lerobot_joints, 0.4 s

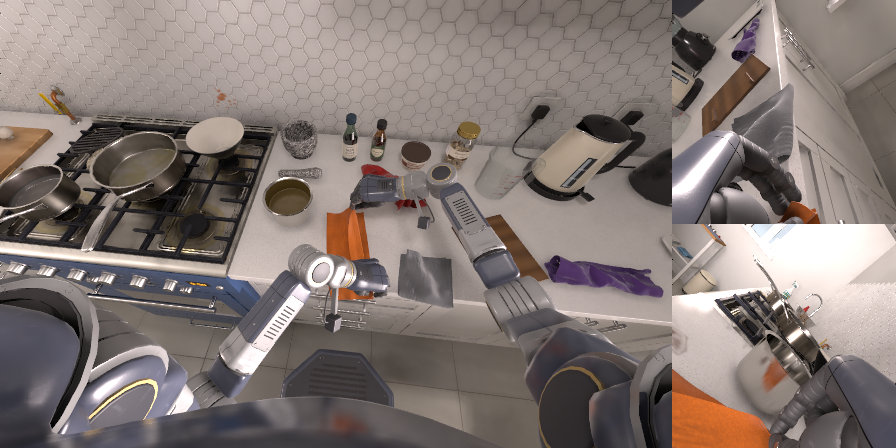R joints 25 42 -52 59 97 -70 -94, 536 -6 514, 14 48 -87, -11 88 47, 0, tips 14 43 122, 17 52 124, 6 45 63, -10 43 56, -22 42 51. L joints -21 -4 -11 106 29 -69 -50, 314 -62 460, 9 -10 -99, -19 98 -11, 8, tips 15 -35 124, 24 -59 125, 6 -58 125, -10 -40 66, -22 -39 60. Torso joints 725. Base. Head 6 57. Camera 103 6 1096, 54 5 -84, 10 -100 0
{"right_j1.pos": 24.6, "right_j2.pos": 42.3, "right_j3.pos": -52.1, "right_j4.pos": 58.5, "right_j5.pos": 96.9, "right_j6.pos": -70.2, "right_j7.pos": -94.5, "right_grip.pos": 0, "right_thumb_x.pos": 14.3, "right_thumb_y.pos": 43.0, "right_thumb_z.pos": 122.4, "right_index_x.pos": 16.9, "right_index_y.pos": 52.1, "right_index_z.pos": 123.9, "right_middle_x.pos": 6.2, "right_middle_y.pos": 45.4, "right_middle_z.pos": 62.7, "right_ring_x.pos": -10.0, "right_ring_y.pos": 43.2, "right_ring_z.pos": 55.8, "right_little_x.pos": -21.9, "right_little_y.pos": 41.7, "right_little_z.pos": 50.8, "left_j1.pos": -21.5, "left_j2.pos": -4.1, "left_j3.pos": -11.5, "left_j4.pos": 106.2, "left_j5.pos": 28.5, "left_j6.pos": -69.4, "left_j7.pos": -49.8, "left_grip.pos": 9, "left_thumb_x.pos": 15.1, "left_thumb_y.pos": -35.2, "left_thumb_z.pos": 124.1, "left_index_x.pos": 23.6, "left_index_y.pos": -59.0, "left_index_z.pos": 125.4, "left_middle_x.pos": 6.3, "left_middle_y.pos": -57.8, "left_middle_z.pos": 125.3, "left_ring_x.pos": -10.0, "left_ring_y.pos": -40.1, "left_ring_z.pos": 66.3, "left_little_x.pos": -21.7, "left_little_y.pos": -39.0, "left_little_z.pos": 59.6, "t1.pos": 725.1, "forward.pos": 0.0, "left.pos": 0.0, "turn_left.pos": 0.0, "pan.pos": 5.6, "tilt.pos": 57.3}

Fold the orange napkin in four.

{"right_j1.pos": 24.6, "right_j2.pos": 42.3, "right_j3.pos": -52.1, "right_j4.pos": 58.5, "right_j5.pos": 96.9, "right_j6.pos": -70.2, "right_j7.pos": -94.5, "right_grip.pos": 0, "right_thumb_x.pos": 17.7, "right_thumb_y.pos": 57.2, "right_thumb_z.pos": 116.0, "right_index_x.pos": 19.6, "right_index_y.pos": 36.9, "right_index_z.pos": 116.2, "right_middle_x.pos": 6.2, "right_middle_y.pos": 45.0, "right_middle_z.pos": 63.1, "right_ring_x.pos": -10.2, "right_ring_y.pos": 43.5, "right_ring_z.pos": 55.7, "right_little_x.pos": -21.6, "right_little_y.pos": 41.7, "right_little_z.pos": 50.8, "left_j1.pos": -21.3, "left_j2.pos": -4.5, "left_j3.pos": -11.3, "left_j4.pos": 106.5, "left_j5.pos": 28.7, "left_j6.pos": -69.5, "left_j7.pos": -50.2, "left_grip.pos": 0, "left_thumb_x.pos": 15.3, "left_thumb_y.pos": -40.0, "left_thumb_z.pos": 124.3, "left_index_x.pos": 23.6, "left_index_y.pos": -52.2, "left_index_z.pos": 125.1, "left_middle_x.pos": 6.3, "left_middle_y.pos": -50.9, "left_middle_z.pos": 125.0, "left_ring_x.pos": -10.0, "left_ring_y.pos": -40.1, "left_ring_z.pos": 66.6, "left_little_x.pos": -21.4, "left_little_y.pos": -38.9, "left_little_z.pos": 60.0, "t1.pos": 725.1, "forward.pos": 0.0, "left.pos": 0.0, "turn_left.pos": 0.0, "pan.pos": 5.6, "tilt.pos": 57.3}
